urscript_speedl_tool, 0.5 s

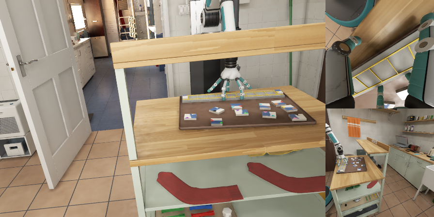R 331 474 1287, 0 100 -1, -6 -1 -100, 145, tips 0 -78 147, 113 -37 129, 46 68 145, -46 67 146, -111 -36 131. Base. Camera 496, -3 38 92, 100 9 0

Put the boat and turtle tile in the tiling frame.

speedl(in_tool([0.000, -0.148, 0.000, 0.00, 0.00, 0.00]), a=5)
rq_move(58)
set_thumb([0.000, 0.000, 0.000])
set_index([0.000, 0.000, 0.000])
set_middle([0.002, -0.007, 0.000])
set_ring([-0.001, -0.005, -0.001])
set_little([0.000, 0.000, 0.000])
set_base([0.000, 0.000, 0.000])
